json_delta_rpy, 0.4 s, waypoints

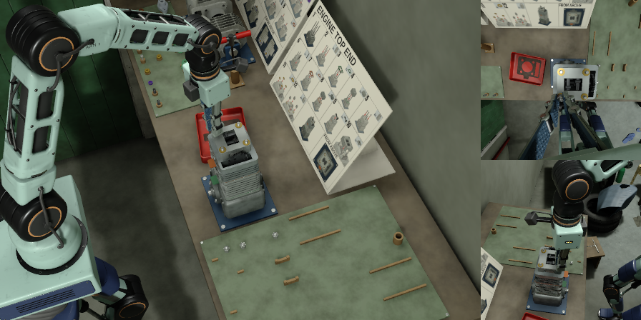R 440 172 254, 0 -1 -100, 29 -96 1, 12. Base. Camera 258 -830 1469, 14 58 -80, 95 -31 -7

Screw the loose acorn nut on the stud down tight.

{"arm": {"position": {"x": 0.1, "y": 1.1, "z": 0.0}, "rotation": {"roll": 0.2, "pitch": 0.0, "yaw": -55.5}, "grip": 0.00}, "base": {"forward": 0.1, "left": 0.0, "turn_left": 0.0}}
